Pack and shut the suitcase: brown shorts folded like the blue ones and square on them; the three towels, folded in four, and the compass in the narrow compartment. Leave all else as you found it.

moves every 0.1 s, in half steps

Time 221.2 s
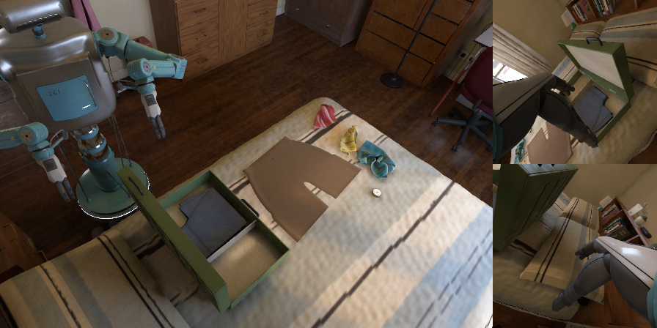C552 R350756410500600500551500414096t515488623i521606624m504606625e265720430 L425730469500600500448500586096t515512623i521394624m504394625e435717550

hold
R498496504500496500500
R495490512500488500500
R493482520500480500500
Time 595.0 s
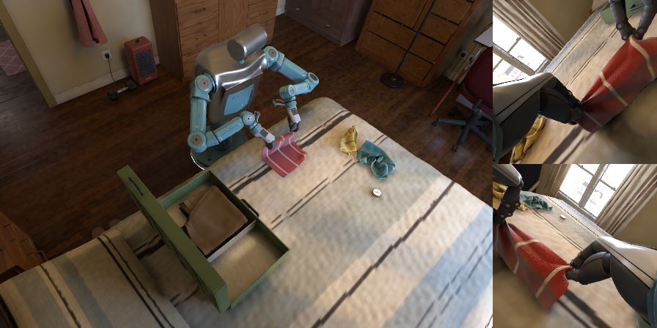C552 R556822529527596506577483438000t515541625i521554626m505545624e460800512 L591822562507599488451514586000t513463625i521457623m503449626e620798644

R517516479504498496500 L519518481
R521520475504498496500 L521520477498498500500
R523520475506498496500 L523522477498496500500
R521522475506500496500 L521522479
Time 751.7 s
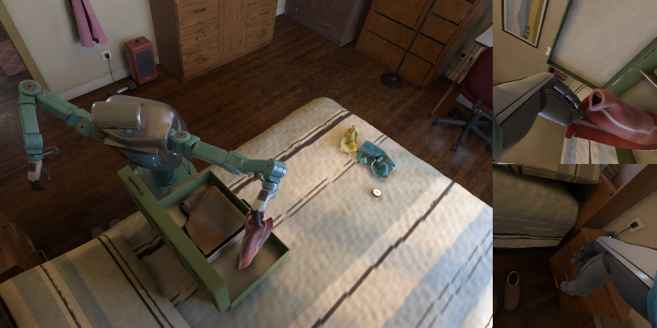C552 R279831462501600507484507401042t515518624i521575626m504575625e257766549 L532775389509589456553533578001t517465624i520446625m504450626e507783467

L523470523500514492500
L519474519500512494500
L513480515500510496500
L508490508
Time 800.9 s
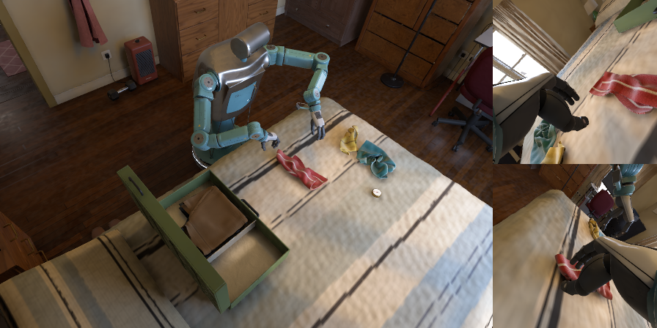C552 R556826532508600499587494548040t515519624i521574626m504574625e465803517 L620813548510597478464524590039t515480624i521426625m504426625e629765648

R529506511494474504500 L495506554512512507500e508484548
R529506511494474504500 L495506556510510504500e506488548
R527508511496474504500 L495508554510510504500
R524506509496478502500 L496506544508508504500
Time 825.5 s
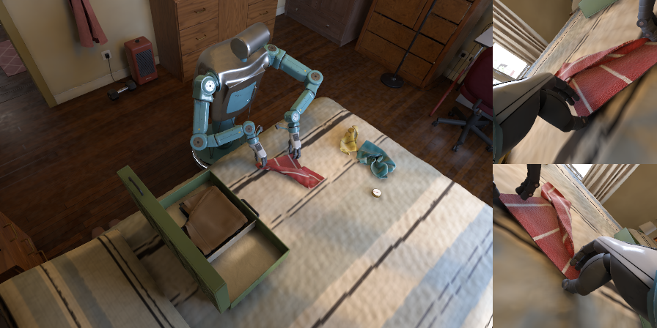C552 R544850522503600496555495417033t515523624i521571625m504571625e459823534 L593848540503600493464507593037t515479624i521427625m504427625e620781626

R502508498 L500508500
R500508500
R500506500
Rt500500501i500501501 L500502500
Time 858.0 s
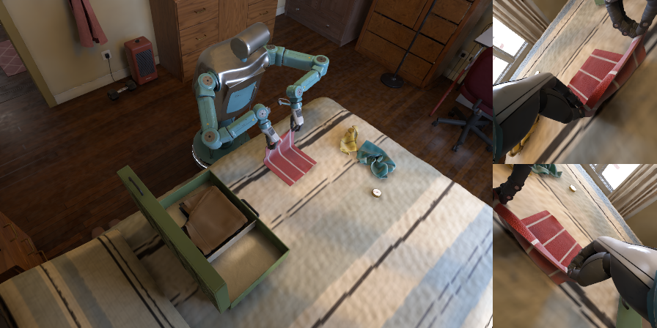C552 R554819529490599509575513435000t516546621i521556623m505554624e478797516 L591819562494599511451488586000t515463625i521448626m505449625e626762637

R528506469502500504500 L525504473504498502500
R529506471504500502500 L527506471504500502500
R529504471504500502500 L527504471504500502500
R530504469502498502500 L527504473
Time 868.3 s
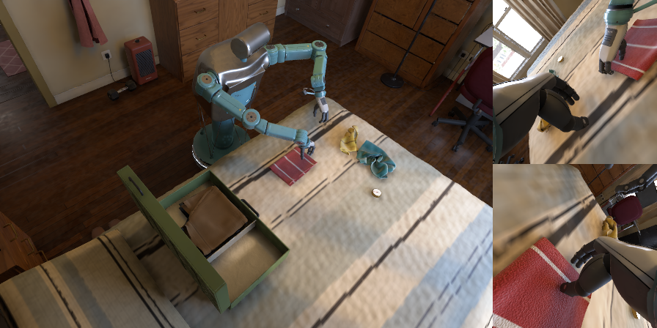C552 R614849540507598482574507567047t514516625i521578625m504578625e527788546 L631817586498600503446496584040t515480624i521426625m504426625e629763678

R500502500
R500504498t501500500
hold
hold
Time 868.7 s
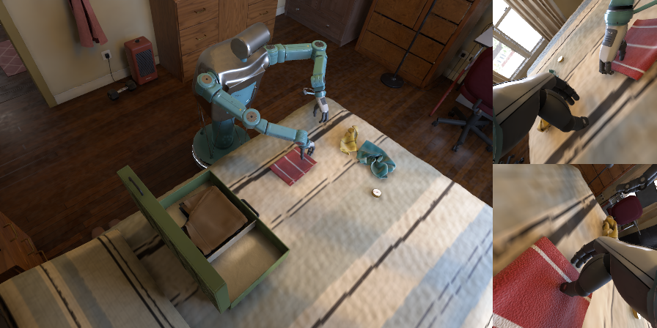C552 R614849539507598482574507567046t515516625i521578625m504578625e527788547 L631817586498600503446496584040t515480624i521426625m504426625e629763678

hold
Rt500505500i500495500m500495500
hold
Rt500505500i500495500m500495500
Rt500505500i500495500m500495500
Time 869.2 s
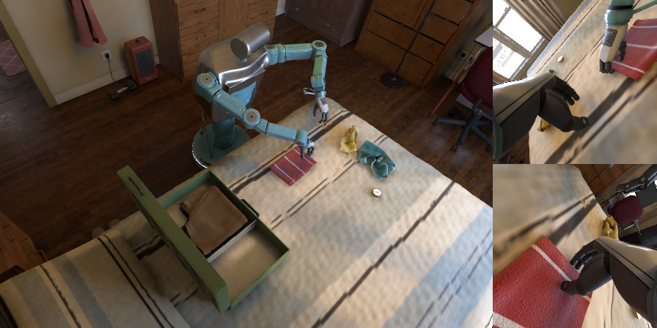C552 R614849539507598482574507567038t515519625i521572625m504572625e527788547 L631817586498600503446496584040t515480624i521426625m504426625e629763678

R502502502t500505500m500495500
R502504500t500506500i500496500m500495500
Rt500507499i500495500m500495500
R500504500t500507499m500495500
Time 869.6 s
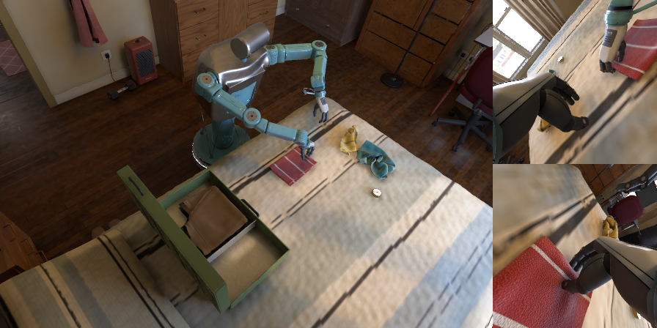C552 R614850539507598482574507567029t515522625i521567625m504566625e528788548 L631817586498600503446496584040t515480624i521426625m504426625e629763678

Rt500503499i500495500m500495500
Ri500495500m500495500
R500504500i500495500m500495500
R500506500i500495500m500494500
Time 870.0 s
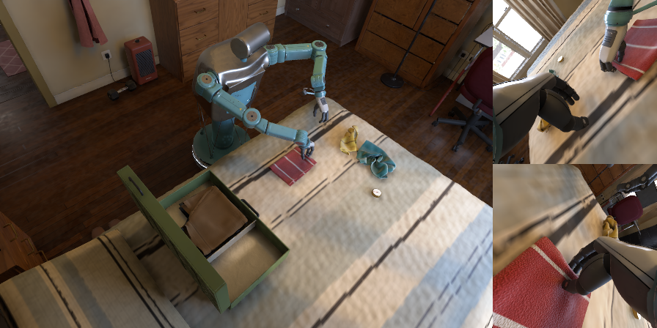C552 R614850539507598482574507567025t514522624i521562626m504561626e528788547 L631817587498600503446496584040t515480624i521426625m504426625e629763678

Rt501502500i500495500m500494500
Ri500494500m500494500
Ri500494500m500494500
Ri500494500m500494500
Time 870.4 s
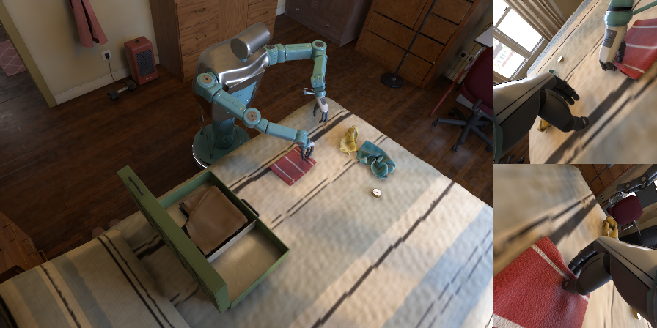C552 R614850540507598482574507567019t514521625i521556626m504554626e528788548 L631817587498600503446496584040t515480624i521426625m504426625e629763678

Ri500493499m500493499
Ri500493499m500493499
Ri500493499
Rt501508499i500497499m500499499
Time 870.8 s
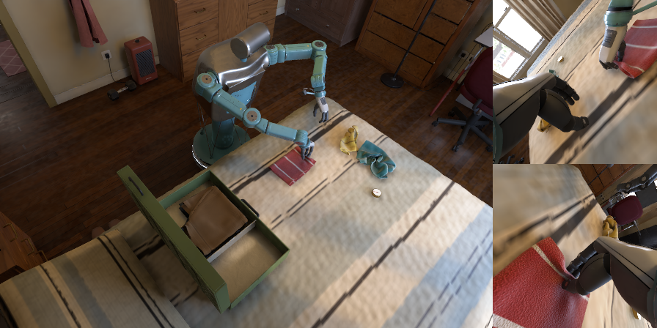C552 R614850540507598482574507567012t514522625i521550625m504547625e528788548 L631817587498600503446496584040t515480624i521426625m504426625e629763678

Rt502516497i499493497m500497498
R498506498t502523495i499489495m500495497
Rt502523494i498488495m500494497
Rt502522494i498488495
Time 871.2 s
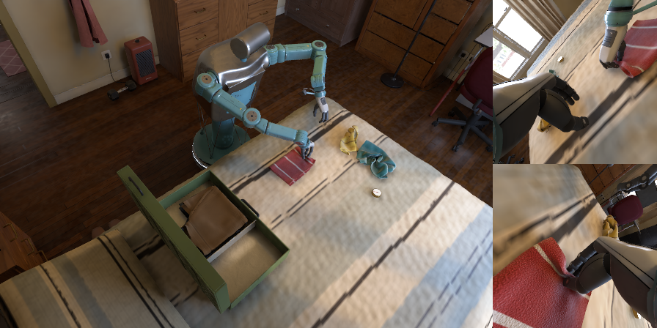C552 R614850539507598482574507567004t514527624i521547624m504545624e528788548 L631817586498600503446496584040t515480624i521426625m504426625e629763678

hold
Rt503521494
Rt503522494i502489495
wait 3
R500504500
Rt503522494
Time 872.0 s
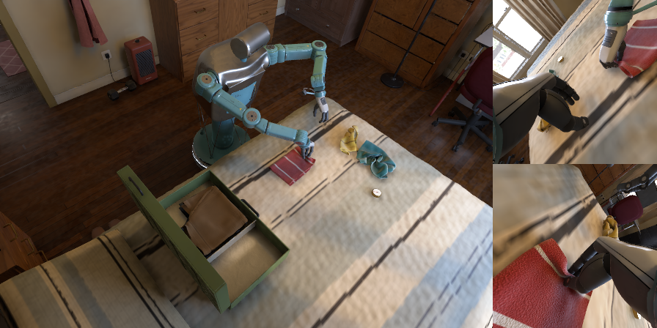C552 R614850539507598482574507567003t514527624i518546624m503545624e528788548 L631817587498600503446496584040t515480624i521426625m504426625e629763678

R500506498
hold
hold
hold
R500504500
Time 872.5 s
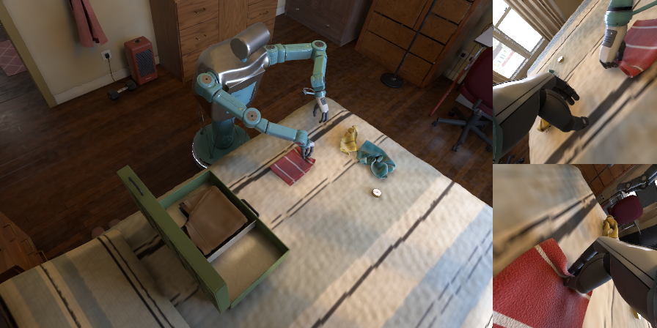C552 R614850539507598482574507567003t514527624i518546624m503545624e528788548 L631817587498600503446496584040t515480624i521426625m504426625e629763678

hold
hold
hold
R498488498502500498500
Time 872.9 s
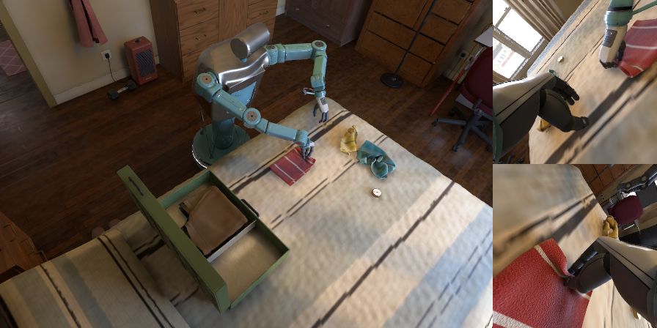C552 R614850539507598482574507567003t514528624i518546624m503545624e528788548 L631817587498600503446496584040t515480624i521426625m504426625e629763678

R494476496506500496500e480498467
R492470494506500494500e478494459
R492468496506500494500e480488463
R494466496506500496500e482484467
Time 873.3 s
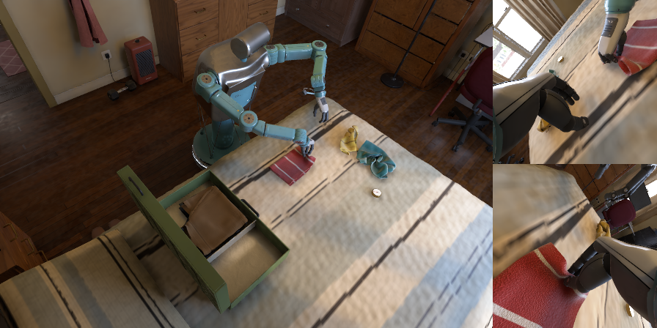C552 R613843539510598486574502567003t513528624i518546624m503546624e523787540 L631817586498600503446496584040t515480624i521426625m504426625e629763678

R494468496506500496500e485482471
R496480498
hold
hold
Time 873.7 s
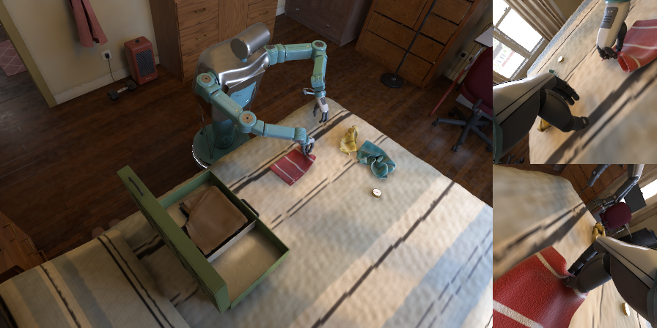C552 R612839538512599488574499567003t513528624i518546624m503546625e521784536 L631817587498600503446496584040t515480624i521426625m504426625e629763678

hold
hold
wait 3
R494492494502500496500
R487482489504500494500
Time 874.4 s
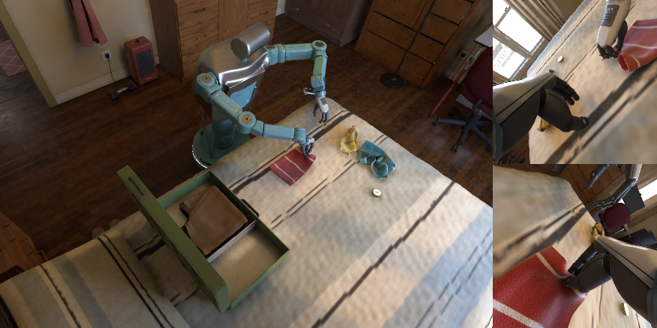C552 R612839538513599488574498567003t513528624i518546624m503546625e520785535 L631817587498600503446496584040t515480624i521426625m504426625e629763678

R479472481508500490500
R475466479511500489500
R471466475511500487500
R467470472513500487500
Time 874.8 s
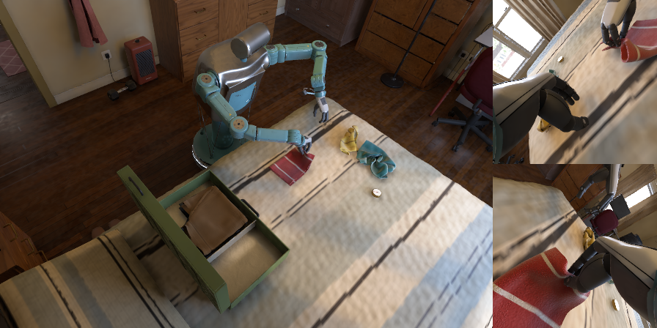C552 R606831533522597496574487566003t513529624i517546624m503546625e511786527 L631817586498600503446496584040t515480624i521426625m504426625e629763678

R466476468513498487500
R464482466513498489500m502494497
R464484466513500489500
R462486466513500487500
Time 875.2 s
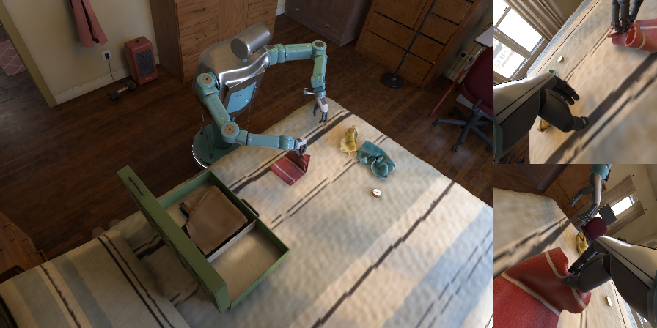C552 R599827526531595505571474565003t513529624i517547624m504547625e501789521 L631817586498600503446496584040t515480624i521426625m504426625e629763678

R462496466513500489500
R462508464513500489500e461518488
R464514464513500489500
R464516464512500491500
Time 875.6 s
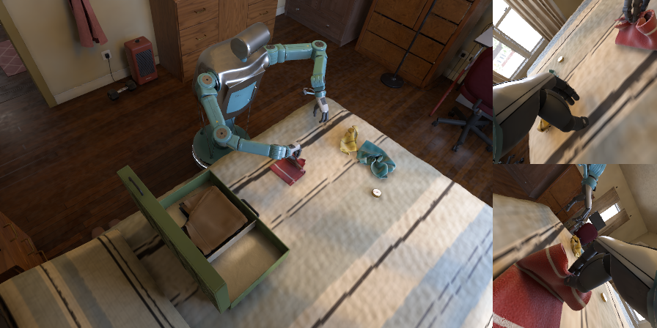C552 R591828519539591513569462562003t513529624i517547624m504547626e492793518 L631817586498600503446496584040t515480624i521426625m504426625e629763678

R466520468510498491500
R468526468510498491500
R469532472510498493500
R471534475508500494500
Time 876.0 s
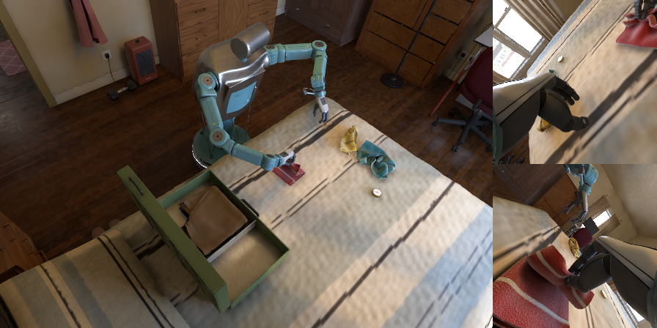C552 R584834513544587520565453560003t513529624i517547624m504547626e488798519 L631817586498600503446496584040t515480624i521426625m504426625e629763678

R477530479506500494500
R483522483506500496500
R492512492
R498504498
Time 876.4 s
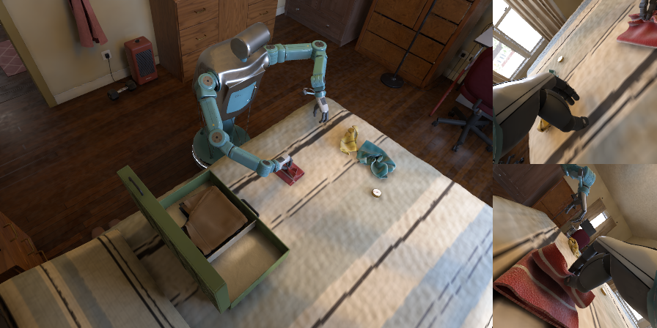C552 R581838511546586523564450558003t513529624i517547624m504547626e487801520 L631817586498600503446496584040t515480624i521426625m504426625e629763678

hold
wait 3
R496504496502498500500
R492508492
R489514489504498498500
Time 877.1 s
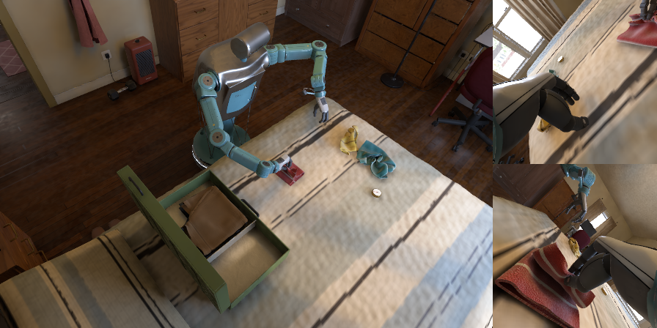C552 R581838510546586524564450558003t513529624i517547624m504547626e488801520 L631817586498600503446496584040t515480624i521426625m504426625e629763678

R485516487506498498500
R483518485508498498500
R483516485508498498500
R485514489506498498500
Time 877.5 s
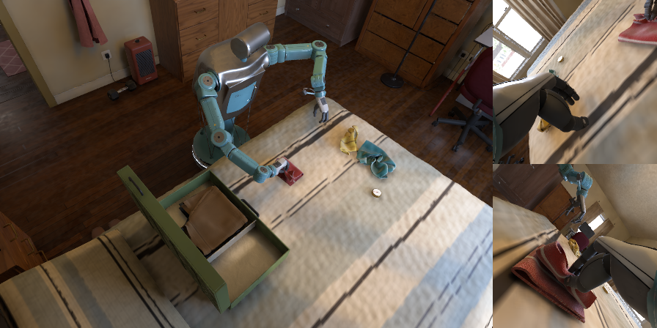C552 R578842507547584528562446557003t513529624i517547624m504547626e490801521 L631817586498600503446496584040t515480624i521426625m504426625e629763678

R488510491
hold
R498502498
hold
hold
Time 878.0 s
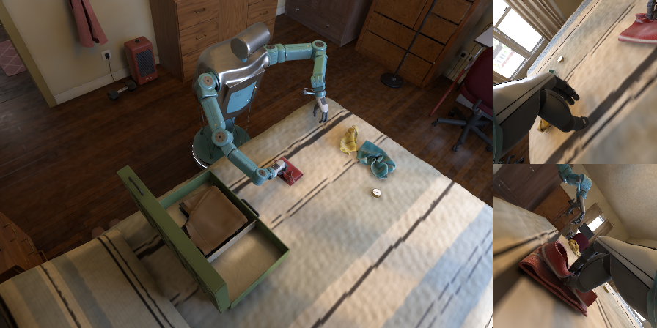C552 R576843506547583530562445556003t513529624i517547624m504547626e491801522 L631817586498600503446496584040t515480624i521426625m504426625e629763678

R498500500t503518495i502489496m500496497
R498500498t502508498i503502500m499507500
R496500496500500502500t502496500i503517502m500515500
Rt502492500i502525501m500519500
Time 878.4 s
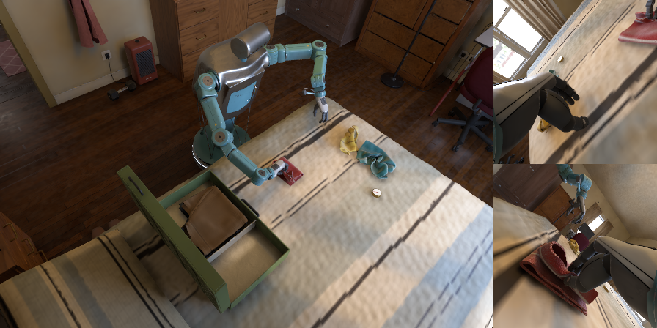C552 R575843506547583530562445556008t514530624i520551626m504554625e491801522 L631817586498600503446496584040t515480624i521426625m504426625e629763678

R496500498498500502500t501490500i502524498m501516499
R496500498t500494500i501513499m500512500
R496500498500500502500
R496500498500500502500i500500501
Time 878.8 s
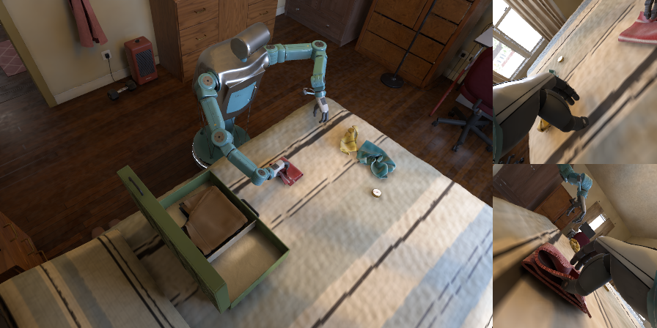C552 R574843505545584530563446556036t515521624i521573625m504572625e490801521 L631817586498600503446496584040t515480624i521426625m504426625e629763678

Ri500499500
hold
hold
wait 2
R496500496496500504500
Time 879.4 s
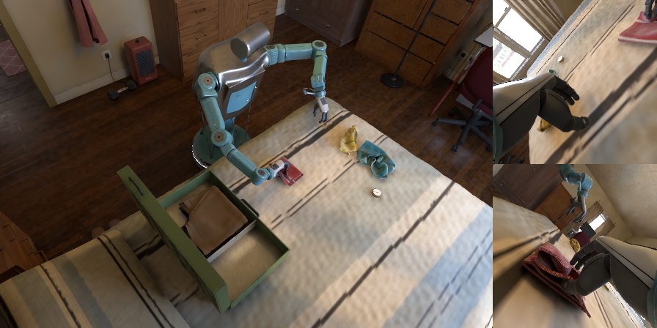C552 R574843505545584529563447557036t515521624i521572625m504572625e490801521 L631817586498600503446496584040t515480624i521426625m504426625e629763678

R491500490492500508500
R483498485487500513500
R479498481487500515500
R477498479485500515500
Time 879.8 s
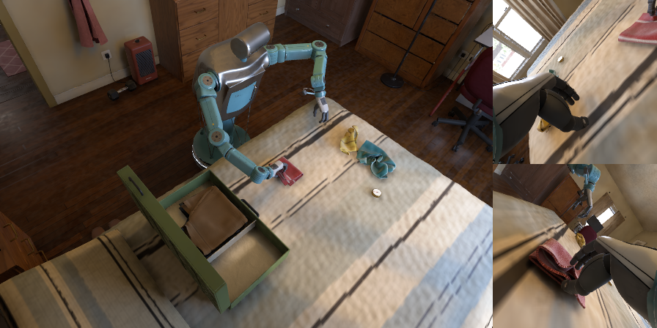C552 R570843501537591521567458561036t515521624i521572625m504572625e487799519 L631817586498600503446496584040t515480624i521426625m504426625e629763678

R477496479485502515500e475480481
R477494481487504515500
R477492483489506513500 L500500500
R477490485489508513500
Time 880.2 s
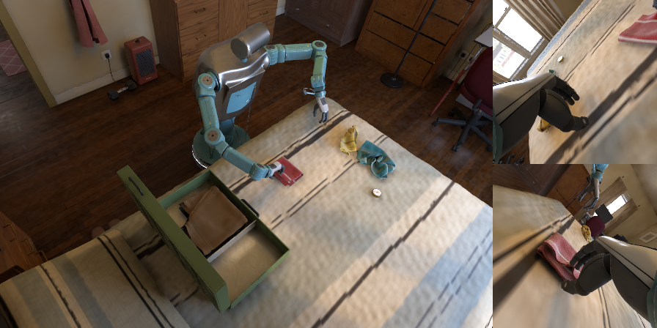C552 R565842497527596512573472562036t515521624i521572625m504572625e481795515 L631817586498600503446496584040t515480624i521426625m504426625e629763678

R477488485491510512500
R481480489494512510500
R482474493498514508500
R482472495498516508500
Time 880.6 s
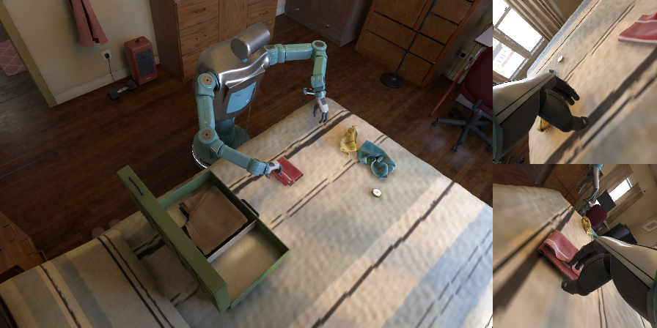C552 R560838494521598505581480555036t515521624i521572625m504572625e474792513 L631817586498600503446496584040t515480624i521426625m504426625e629763678

R482472495498518508500
R484472495498518508500
R484472495498518508500
R484472495498516508500
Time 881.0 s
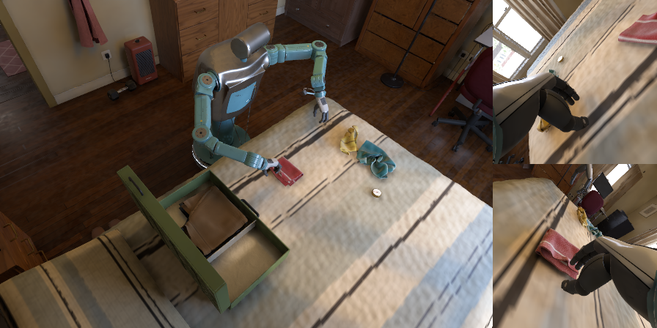C552 R557833493516599501588485546036t515521624i521572625m504572625e467789511 L631818586498600503446496584040t515480624i521426625m504426625e629763678

R482472497500516506500
R486478497500514506500
R490484496500510504500
R496492498500506502500
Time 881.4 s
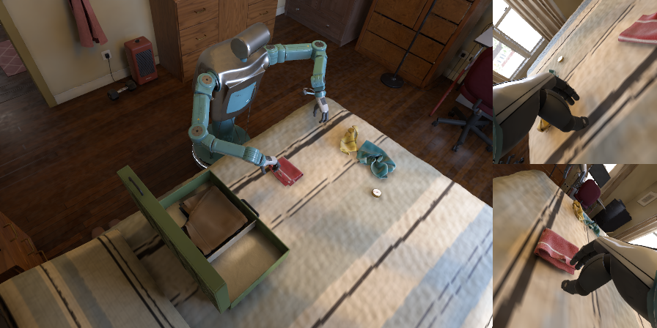C552 R554828492512599499593489536036t515521624i521572625m504572625e463786510 L631818586498600503446496584040t515480624i521426625m504426625e629763678

hold
R498500500
hold
L498500498t500503500i500497500m500497500
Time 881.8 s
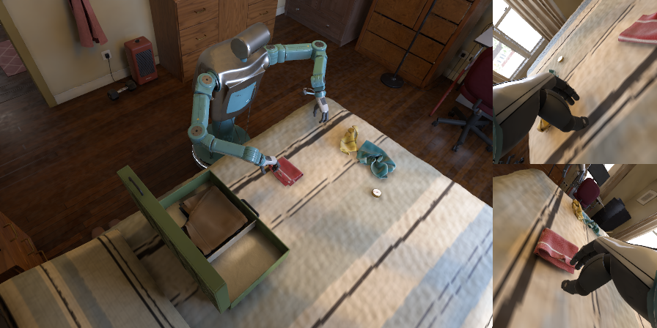C552 R554828492512599499593489536036t515521624i521572625m504572625e462786510 L631818586498600503446496584040t515480624i521426625m504426625e629763678

R496498500500500502500 L487502485t500507500i500493500m500493500
R492498500500504502500 L471502473498500498500t500507500m500493500
R486496497500506500500 L454504456496500498500
R480494499500508500500 L445504445494500498500
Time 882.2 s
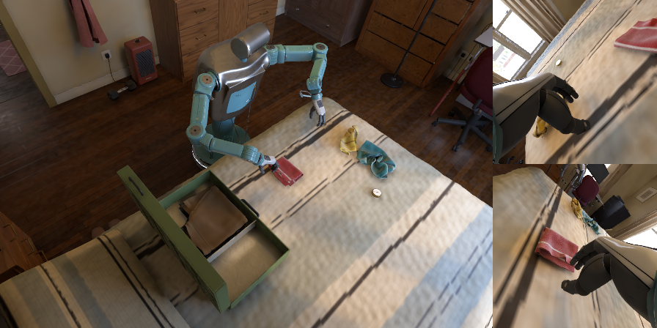C552 R551827492511599499594490533036t515521624i521572625m504572625e460785510 L624818579499600501446498584053t515487624i521419625m504419625e630764672

R478494497500508502500e474486499 L439506441494500496500
R480494497502510502500 L439506441494500496500e500498422
R480492497502510502500 L439506439
R478494497500508502500 L439506439494500498500
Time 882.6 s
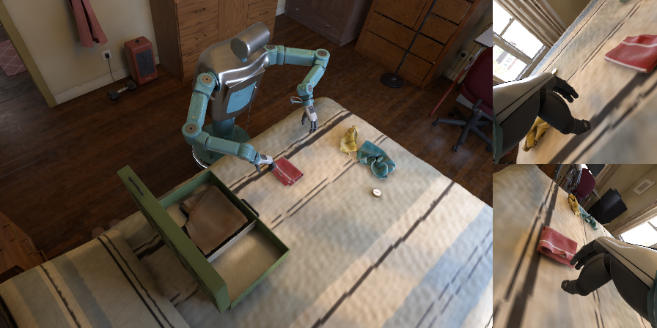C552 R547825492509600498596491526036t515521624i521572625m504572625e455783510 L611819566501600498446502584054t515488624i521419625m504418625e630764656

R480496497500508502500 L439508441494500496500
R482496499502508500500 L441510441494498496500e482506417
R482496499502508500500 L441514439494496496500e478506417
R482496499500506502500 L441516439494496496500
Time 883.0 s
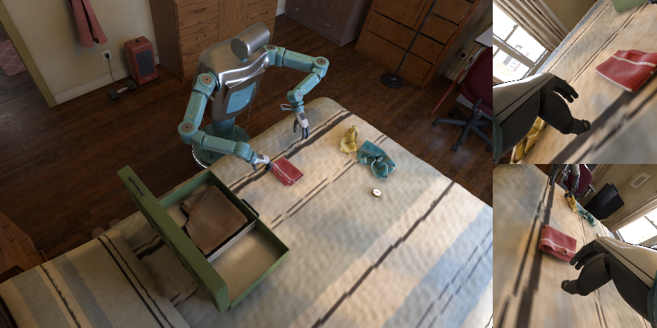C552 R543825491509600499597492521036t515521624i521572625m504572625e450782511 L600821555504600494444507583054t515488624i521419625m504418625e627766638

R484496499500506502500 L443518441494496496500
R484496499502506500500 L443518441494496498500
R484498497502506500500 L441518439494496498500e456516426
R484498499500506502500 L441518439494496496500e450514425
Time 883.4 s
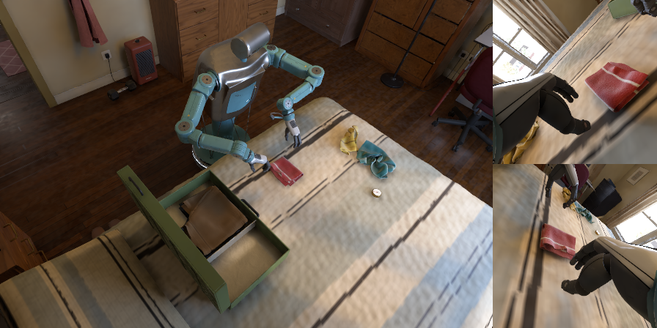C552 R539824491508600499598492516036t515521624i521572625m504572625e447781511 L586826541507599490442512580054t515488624i521419625m504418625e618770621

R482498499500506502500 L441518441494496496500e447516431
R482498499502506502500 L445522443494496496500e445520437
R482498501502508500500 L451536445494494496500e443528445
R480500501502510500500 L460550452494494496500e444536453
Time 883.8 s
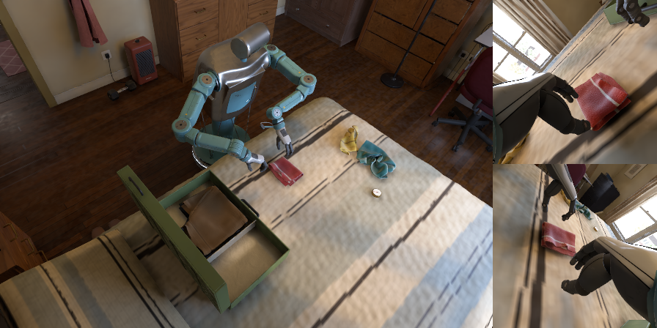C552 R535824491507600499599493511036t515521624i521572625m504572625e443780512 L575832529510599487439516577054t515488624i521419625m504418625e606774608

R482500501502510500500 L470550462494494496500e452534466
R488500499502508500500 L479538473496494498500
R494500502502504500500 L489520485
hold
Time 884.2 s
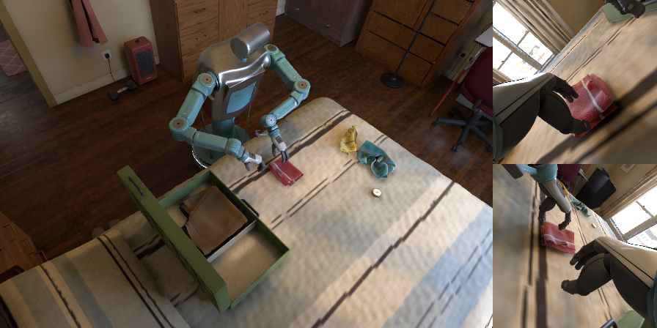C552 R533824491507600500600493506036t515521624i521572625m504572625e440779513 L571839524512598486437519575054t515488624i521419625m504418625e598780602

R500500500
L500500500
hold
L500504500
L500510500
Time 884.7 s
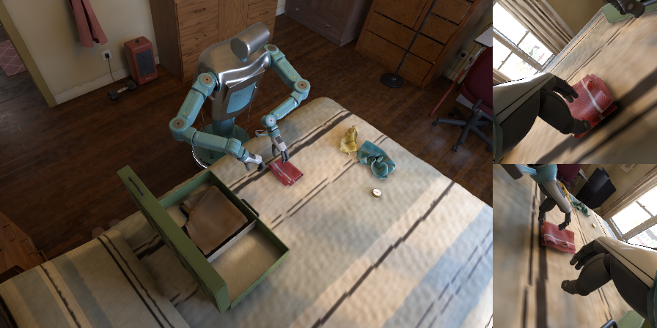C552 R533824491507600500600493506036t515521624i521572625m504572625e440779513 L571839524512598486437519575054t515488624i521419625m504418625e598780602

L500514500
L498518500
L500520500
L500520500
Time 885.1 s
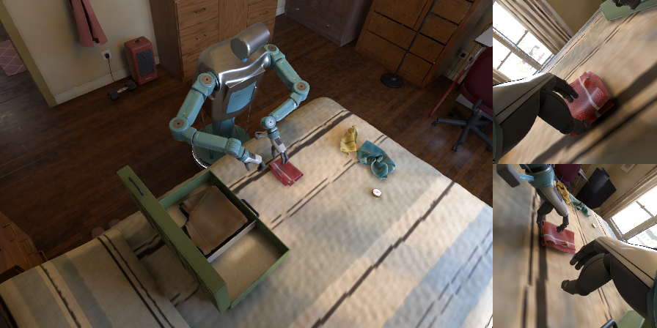C552 R533824491507600500600493506036t515521624i521572625m504572625e440779513 L571843523512598486437519575054t515488624i521419625m504418625e597782602

L500518500
L498520500
L498520500498500500500
L498518500
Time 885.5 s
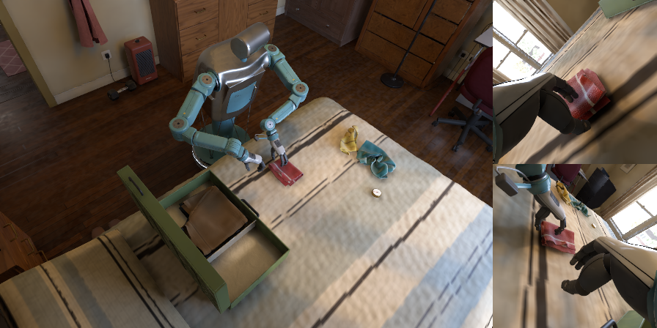C552 R533824491507600500600493506036t515521624i521572625m504572625e440779513 L571847523512598485437519575054t515488624i521419625m504418625e597785602

L500516502
L500512502
L500508500
hold
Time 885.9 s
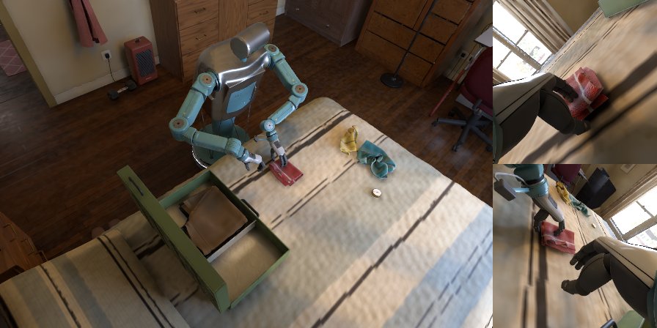C552 R533824491507600500600493506036t515521624i521572625m504572625e440779513 L571849524512598484437520575054t515488624i521418625m504418625e596786603

hold
L500506500500500498500t500494500i500505500m500505500
L500506500498500496500
L500506502496500496500i500505500m500505500e498516504
L498506502496500496500t500495500i500505500m500505500e500520506
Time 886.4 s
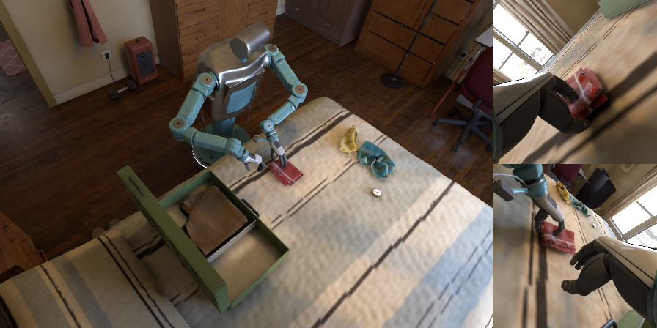C552 R533824491507600500600493506036t515521624i521572625m504572625e440779513 L571849524514598483437522575047t515484624i521422625m504422625e596787603

L500506502494500496500i500505500m500505500
L500506502492500494500i500505500m500505500
L500508502492500494500t501496500i500505500m500505500
L500508502492500494500i500505500m500505500
